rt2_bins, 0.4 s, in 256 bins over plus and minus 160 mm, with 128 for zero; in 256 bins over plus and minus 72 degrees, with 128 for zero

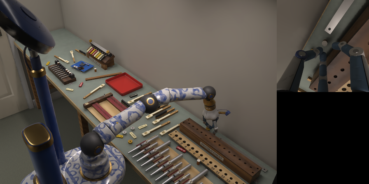R 736 -159 68, 19 -11 -98, -98 -7 -19, 18, tips 0 -8 147, 29 17 147, -7 5 147. Base. Camera -314 -885 1153, 48 67 -57, 80 -60 -2

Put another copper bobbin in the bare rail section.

0 136 129 104 127 127 128 223 128 128 128 128 128 128 128 128 128 128 128 128
